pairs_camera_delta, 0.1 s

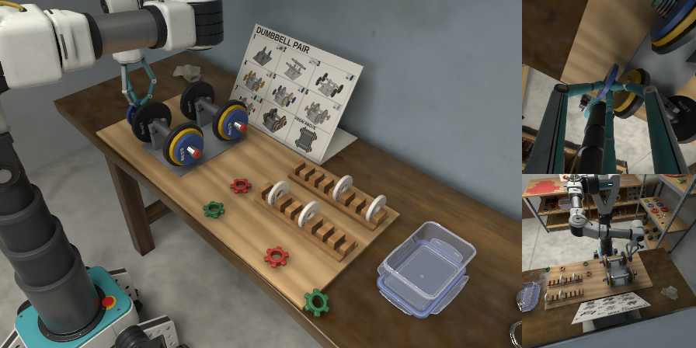R -362 -210 1243, -1 75 67, 69 49 -53, 5, tips 0 -15 199, 6 4 197, -5 4 198. Base. Camera 797, 0 -75 -66

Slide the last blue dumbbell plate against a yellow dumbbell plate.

position x=+13 y=+9 z=-10 rotation rx=-0.1 ry=+0.0 rz=+0.0 grip=-5 thumb thumb_x=+0 thumb_y=+13 thumb_z=-5 index index_x=-4 index_y=-7 index_z=-2 middle middle_x=+3 middle_y=-9 middle_z=-2 | base forward=+0 left=+0 turn_left=+0.0
